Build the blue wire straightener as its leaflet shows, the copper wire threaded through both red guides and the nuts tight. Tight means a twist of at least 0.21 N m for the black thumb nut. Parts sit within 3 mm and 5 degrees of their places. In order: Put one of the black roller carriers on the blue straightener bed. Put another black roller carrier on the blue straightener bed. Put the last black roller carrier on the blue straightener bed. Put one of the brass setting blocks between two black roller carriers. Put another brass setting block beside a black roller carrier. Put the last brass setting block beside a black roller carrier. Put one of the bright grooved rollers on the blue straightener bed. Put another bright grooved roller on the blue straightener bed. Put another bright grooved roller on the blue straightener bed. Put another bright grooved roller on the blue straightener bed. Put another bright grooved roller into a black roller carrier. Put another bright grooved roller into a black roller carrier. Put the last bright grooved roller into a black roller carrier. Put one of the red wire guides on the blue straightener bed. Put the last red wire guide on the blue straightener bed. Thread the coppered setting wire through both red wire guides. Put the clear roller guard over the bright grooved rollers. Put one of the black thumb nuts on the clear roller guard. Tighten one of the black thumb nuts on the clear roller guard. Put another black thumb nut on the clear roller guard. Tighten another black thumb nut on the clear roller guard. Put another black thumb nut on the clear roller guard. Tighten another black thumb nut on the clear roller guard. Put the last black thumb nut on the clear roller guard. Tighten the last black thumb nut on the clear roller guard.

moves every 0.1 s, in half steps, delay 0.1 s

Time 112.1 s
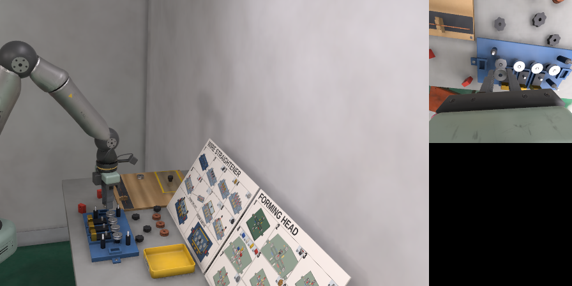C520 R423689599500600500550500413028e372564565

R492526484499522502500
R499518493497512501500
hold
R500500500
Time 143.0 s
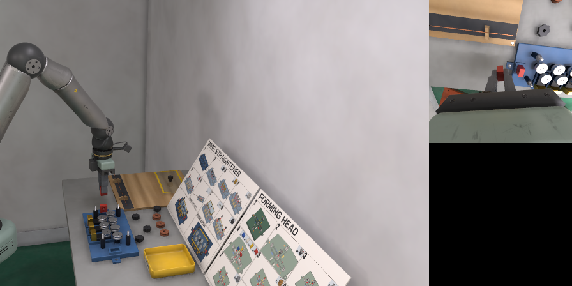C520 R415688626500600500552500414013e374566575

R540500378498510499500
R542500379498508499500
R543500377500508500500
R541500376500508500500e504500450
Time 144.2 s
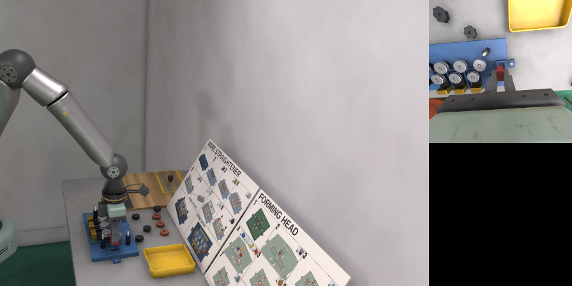C520 R439693554500600500535500406013e378566547

hold
hold
hold
R500500500
R500504500
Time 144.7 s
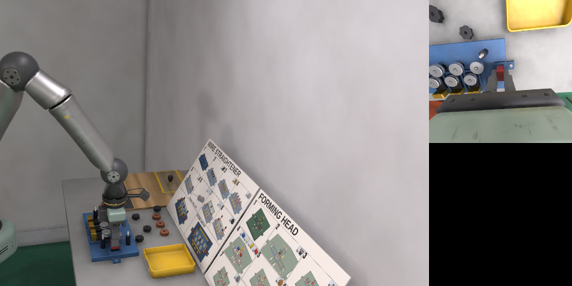C520 R439695554500600500534500406013e380568547

R500508500
R500508500
R500508500
R500510500
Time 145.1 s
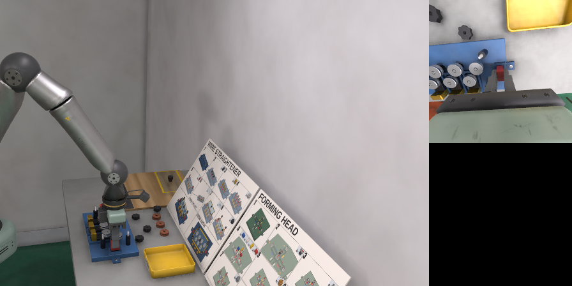C520 R439696554500600500534500406013e381568547

R500510500
R502508501
R502508501
hold
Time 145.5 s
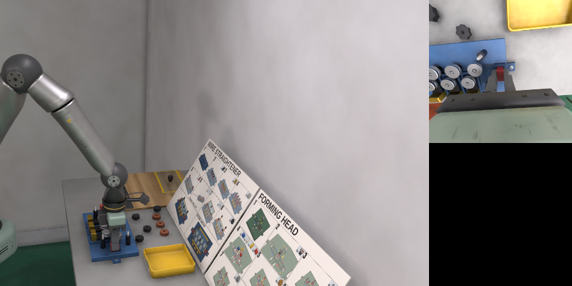C520 R439698554500600500534500406013e383569547

hold
R500500500
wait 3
R500500500500500500514
R500500500500500500509
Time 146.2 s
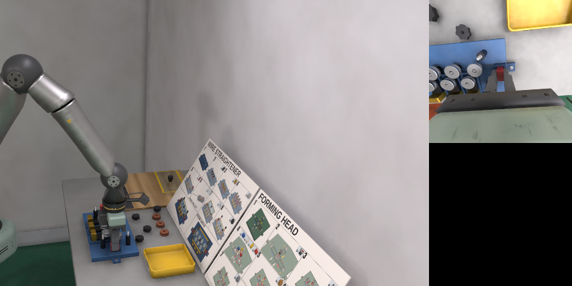C520 R439698554500600500534500406013e383569547

hold
hold
R500494500
R502476501
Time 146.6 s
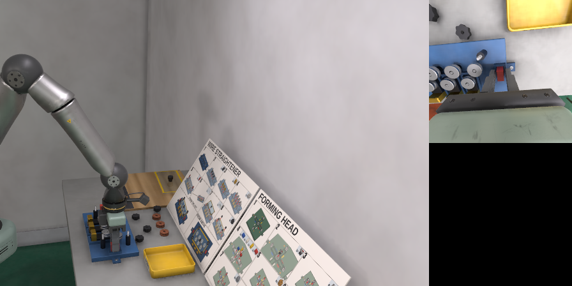C520 R439698554500600500534500406022e383569547

R500460504500496500500
R496450514500488500500
R492456534500480500500
R486474564500474500500
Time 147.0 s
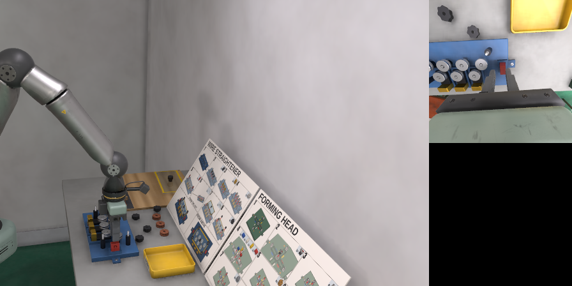C520 R439689556501600500540500408022e377566548

R481490592499470502500
R478498610499468502500
R477500618500466500500
R475500622500466500500
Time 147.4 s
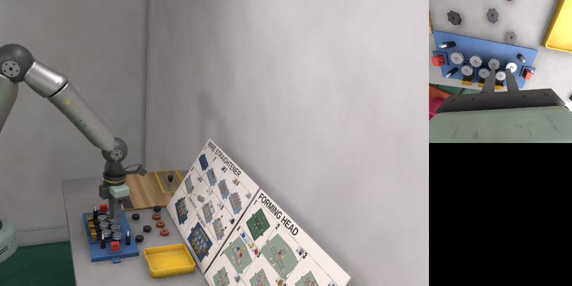C520 R435687578500600500560500420022e374564554

R475500622500466500500e514508534
R476500620500464500500
R476500620500464500497
R475500622502466501500
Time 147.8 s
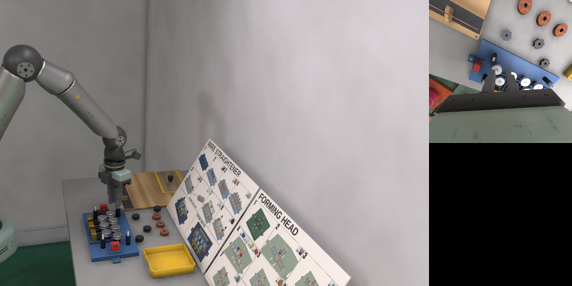C520 R429687605500600499580500440022e377566563

R475502622502466501500
R476500620500464500500
R475500622501466498500
R473500621503466499500e528532553
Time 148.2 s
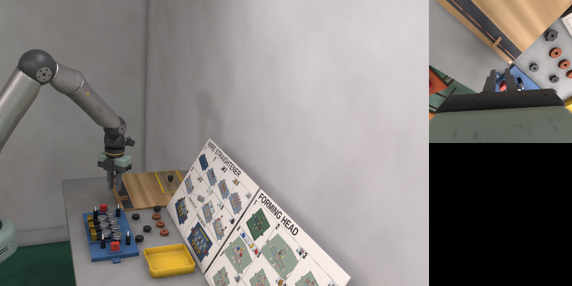C520 R424687632500600499593500463019e382570574

R475500622502466501500
R478500621500466500500
R475500622500464500500
R473500621502464501500
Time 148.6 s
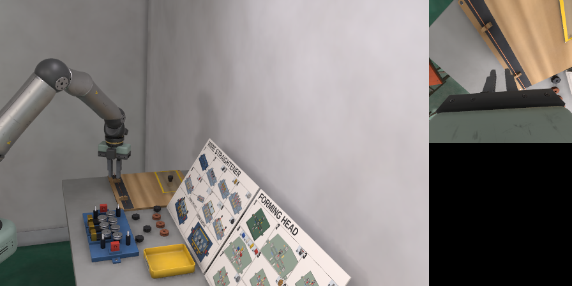C520 R418687659500600499599500489019e388578587

R476502620503466499500
R477502616501466498500
R478508604500468500500
R485522578500472500500
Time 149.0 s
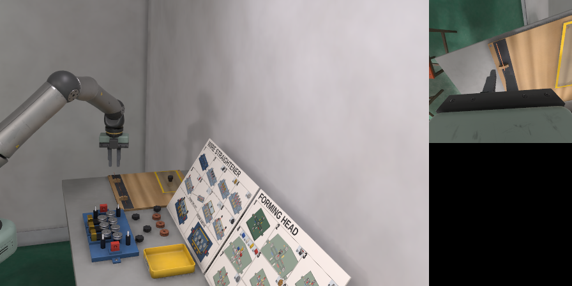C520 R413687686500600500599500516019e390590604

R489536552503476499500
R496540526503480499500e513536521
R498534510500488500500
R502518501500494500500
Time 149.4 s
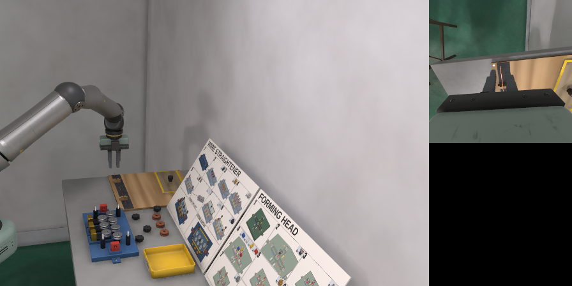C520 R411695696500600500594500533019e391601614

hold
hold
R500500500
R500506500
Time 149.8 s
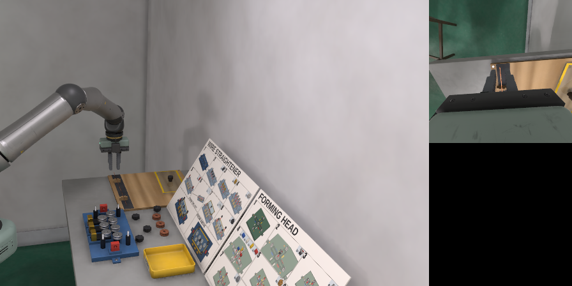C520 R411696696500600500594500535019e392602614

R497518501
R497526501
R499524502
R502516501
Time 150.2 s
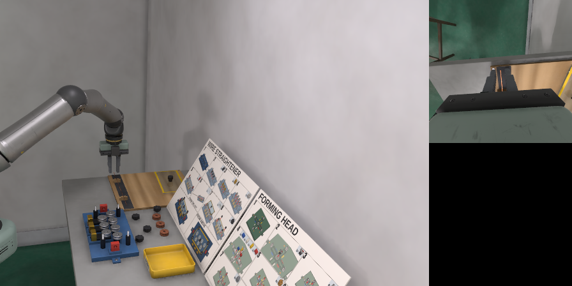C520 R410700696500600500594500535019e392604615

hold
R501502498
R500500500500502500495
R500500500
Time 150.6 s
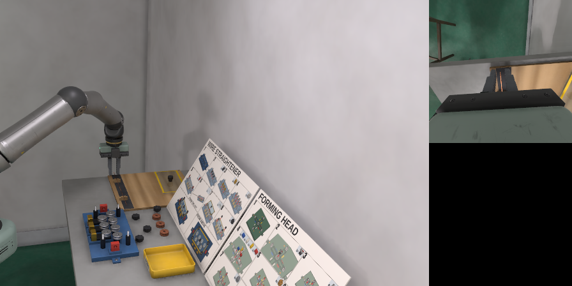C520 R410702696500600500594500534017e392605616

R500500500500500500495
hold
R500500500500500500497
hold
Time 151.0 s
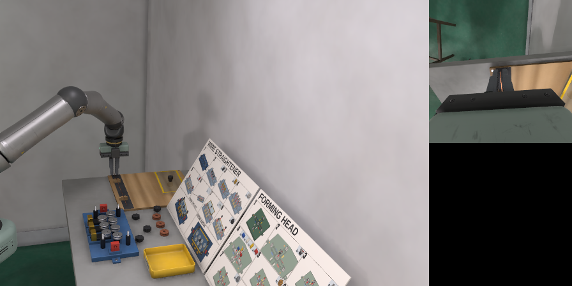C520 R410702696500600500594500534001e392605616

R500500500500500500497
hold
hold
hold
R500492500
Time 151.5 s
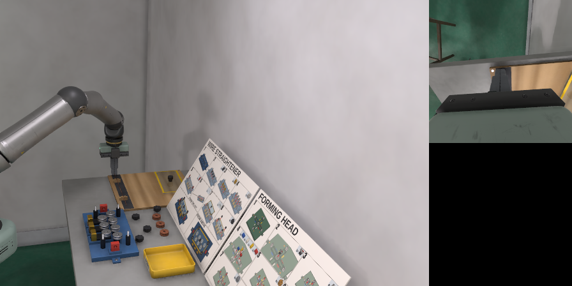C520 R410702696500600500594500534000e392605616

R500482500
R500478500
R500482500
R500490500
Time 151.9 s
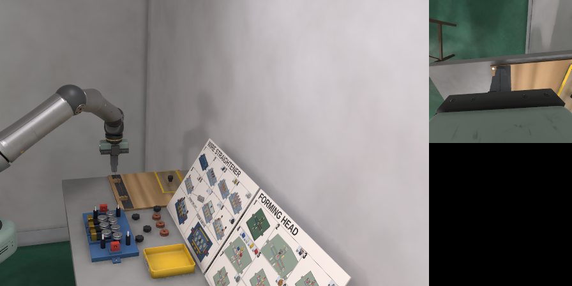C520 R410698696500600500594500534000e392603615

hold
hold
R486500496
R469500491
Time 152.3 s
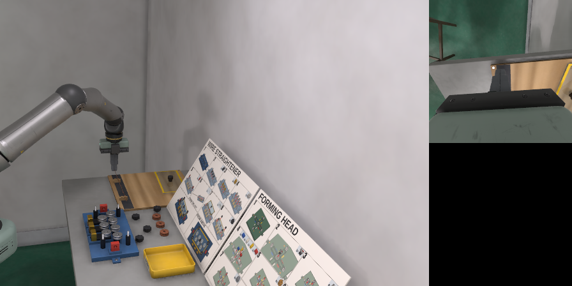C520 R410697696500600500594500534000e392603615

R448500485
R435502479
R435500479
R443500481
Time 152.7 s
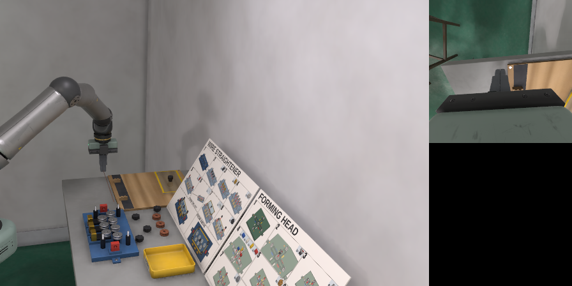C520 R398697692500600500594500534000e388597613

R463500480
R482500480
R499500482
R502502484
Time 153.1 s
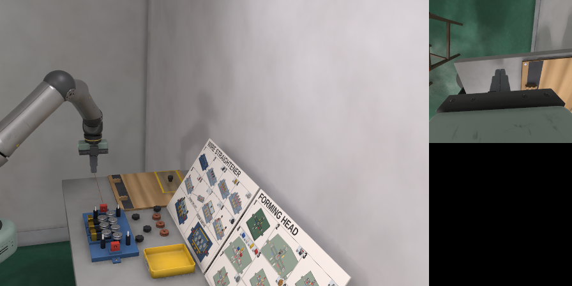C520 R391697688500600500594500534000e385592611

R502500490
hold
R502500501
hold
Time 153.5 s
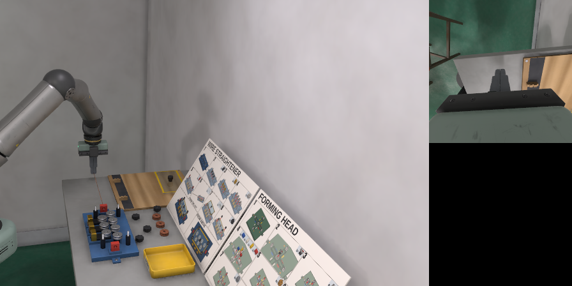C520 R392697686500600500594500534000e385591610

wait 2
R501500498
R503500493
R504500491
R504500491
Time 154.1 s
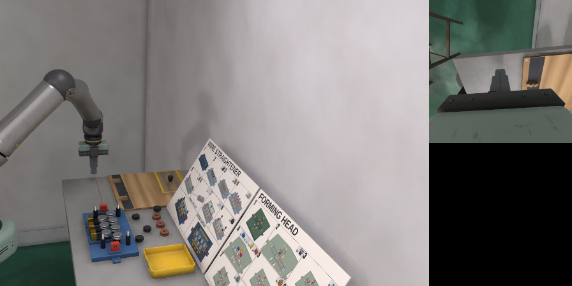C520 R392698685500600500594500534000e385590609

R502500490e506498490
R503500488
R505500489
R504500491
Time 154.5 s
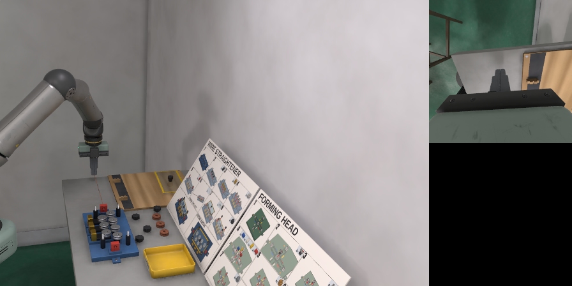C520 R393698683500600500594500534000e386590607

R502500490
R502500490
R503500493
hold
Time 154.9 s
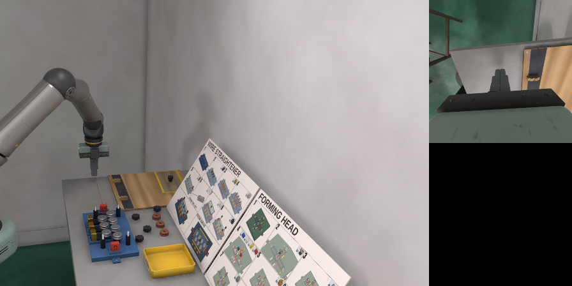C520 R394698681500600500594500534000e386589606

hold
hold
R504500491
R507500477
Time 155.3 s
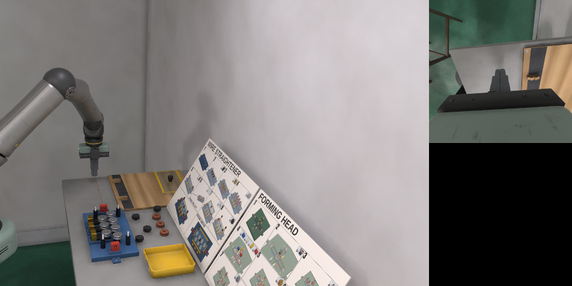C520 R394698680500600500594500534000e386589606

R513500464
R517500455
R519500449
R519500445
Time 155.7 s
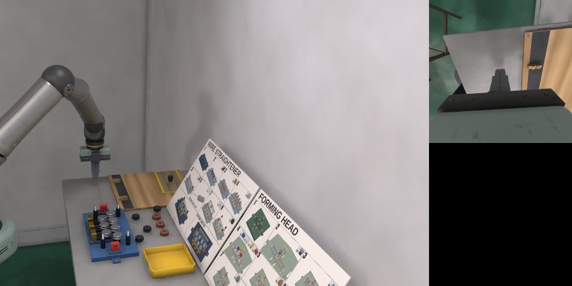C520 R397698672500600500594500534000e387585601

R519500443500500500500
R521500446
R521500446
R519500445
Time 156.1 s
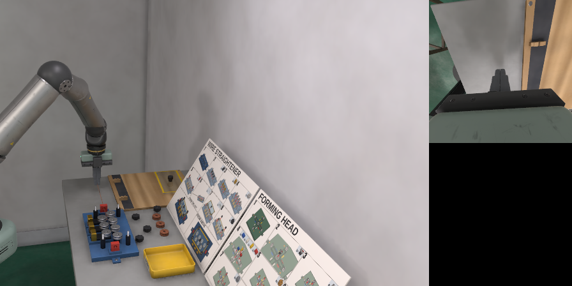C520 R402698659500600500594500534000e388581593

R519500445
R519500445e505486461
R521500446
R521500446
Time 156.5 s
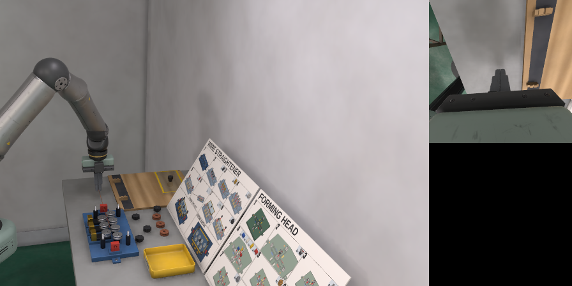C520 R406698647500600500594500534000e388577584

R519500445
R519500445
R519500449
R517500455
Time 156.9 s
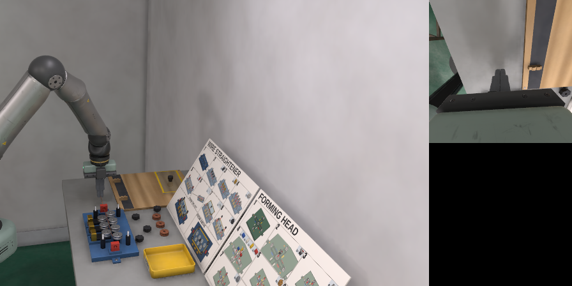C520 R410698635500600500594500534000e388574576

R513500464
R509500478
R505500489
hold
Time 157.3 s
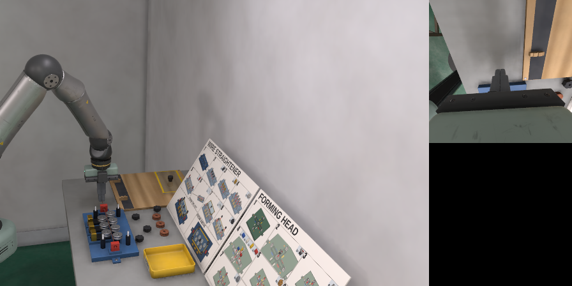C520 R413698628500600500594500534000e387573572

hold
hold
R502500496
R502500490
R504500486
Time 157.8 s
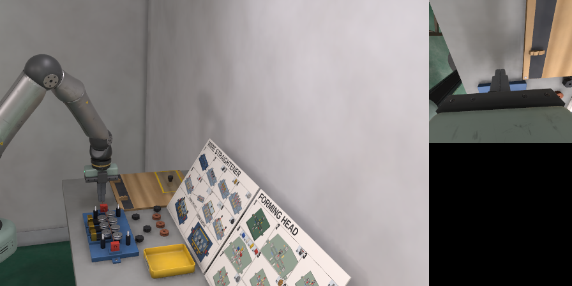C520 R413698627500600500594500534000e387573571

R505500487
R506500485
R506500485
R506500485
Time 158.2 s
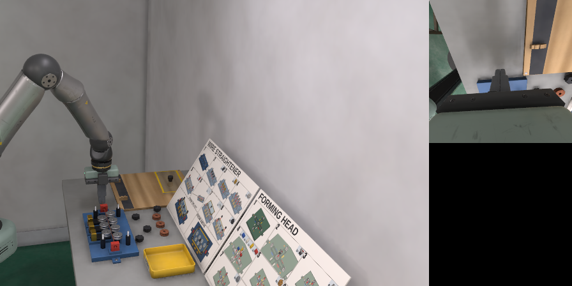C520 R414698624500600500594500534000e387572569

R506500485
R506500481
R507500479
R506500481
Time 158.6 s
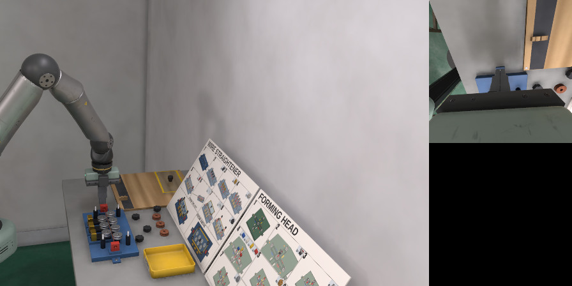C520 R415698620500600500594500534000e386572567

R506500485
hold
hold
R500500500
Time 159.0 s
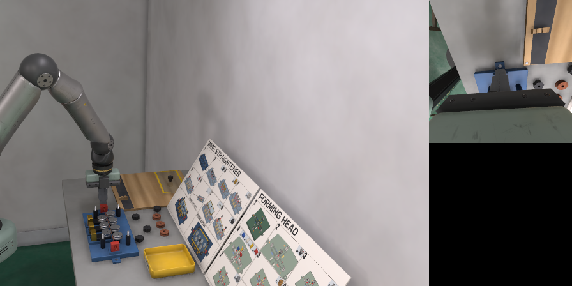C520 R416698618500600500594500534000e386571566

hold
R501500498500500500514
hold
R500500500
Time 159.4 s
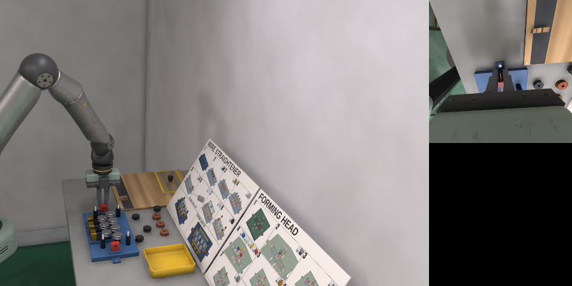C520 R417698617500600500594500534011e386571565

hold
R499498502
R501480503501508498500
R506464507501518498503
R517460522502530496500
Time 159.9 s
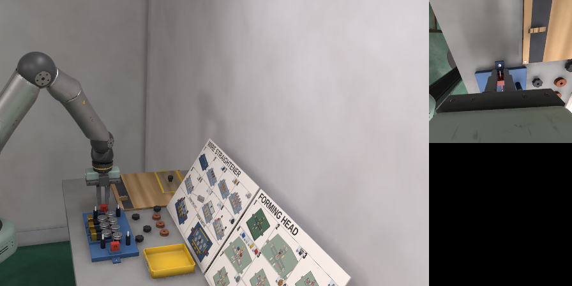C520 R417695618501600500596499530015e385570565

R532468542502540496503
R551482569503548497500e522520535
R565494588504554495503e539536551
R572500597504558495500
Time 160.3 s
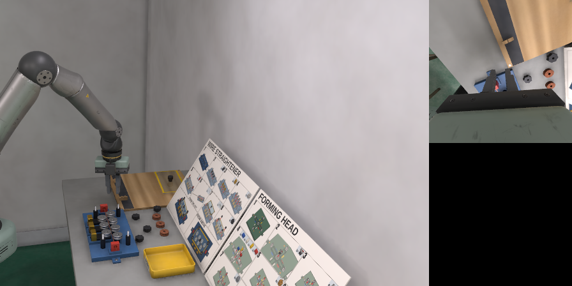C520 R426689630504600502600496497023e384571570

R572500602505560493503
R575502601505560493500
R577502601507558494503
R575500601509558495500
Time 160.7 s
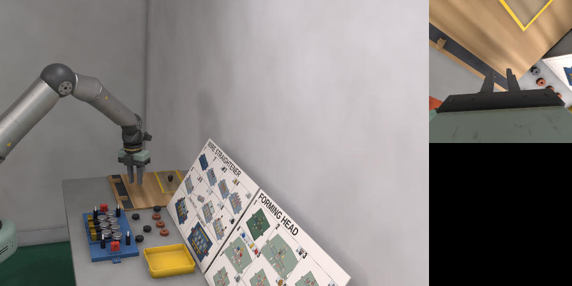C520 R442689652508600502588494453029e392581586

R574500603509560495503
R576500603509560495500e524586577
R576502599509558493500
R567502584509550495500
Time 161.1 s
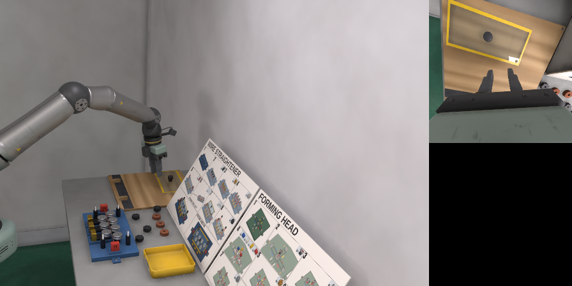C520 R459689675513599503557495418032e398598603

R552504572509542495503
R535512545508532497500
R519520523505522498500
R507514509
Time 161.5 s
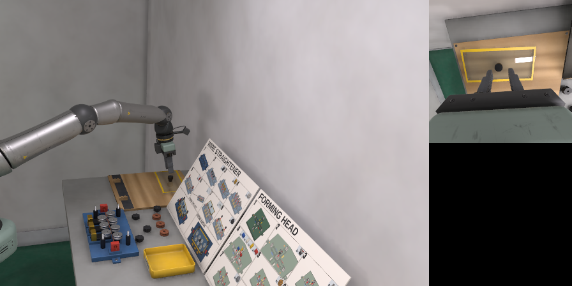C520 R469691688516599504531499405035e400619617

R501506503501502498500
hold
hold
R502500501
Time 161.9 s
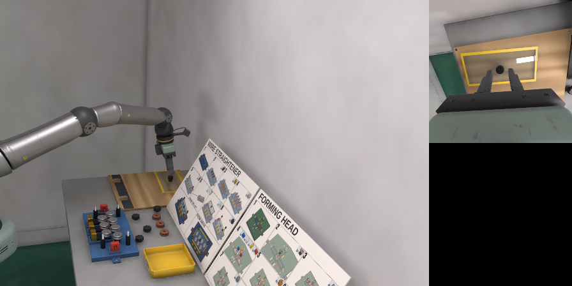C520 R469692688517598504528499404035e400622618

hold
R500506500
R500518500502500501500
R502528501
